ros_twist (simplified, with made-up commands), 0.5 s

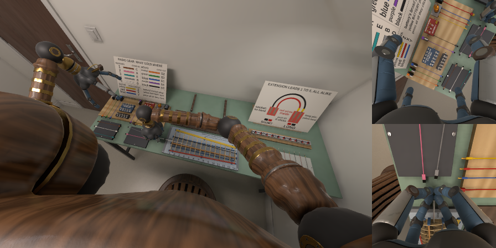R 387 307 849, 0 0 -100, 72 -70 0, 8, tips 0 -14 179, 14 0 179, 0 13 179, -13 0 179. L 520 633 1063, 21 -27 -94, -37 -91 18, 195, tips 0 110 179, 110 0 179, 0 -110 179, -110 0 179. Base. Camera 100 23 1634, 48 12 -87, 25 -97 0

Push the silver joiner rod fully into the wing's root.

right_twist: {linear: {x: 0.001, y: -0.040, z: -0.001}, angular: {x: 0.00, y: 0.00, z: 0.00}}
right_gripper: {position: 0.008}
right_thumb: {thumb_x: 0.000, thumb_y: 0.000, thumb_z: 0.000}
right_index: {index_x: 0.000, index_y: 0.000, index_z: 0.000}
right_middle: {middle_x: 0.000, middle_y: 0.000, middle_z: 0.000}
right_ring: {ring_x: 0.000, ring_y: 0.000, ring_z: 0.000}
left_twist: {linear: {x: 0.000, y: 0.000, z: 0.000}, angular: {x: 0.00, y: 0.00, z: 0.00}}
left_gripper: {position: 0.195}
left_thumb: {thumb_x: 0.000, thumb_y: 0.000, thumb_z: 0.000}
left_index: {index_x: 0.000, index_y: 0.000, index_z: 0.000}
left_middle: {middle_x: 0.000, middle_y: 0.000, middle_z: 0.000}
left_ring: {ring_x: 0.000, ring_y: 0.000, ring_z: 0.000}
cmd_vel: {linear: {x: 0.000, y: 0.000}, angular: {z: 0.000}}
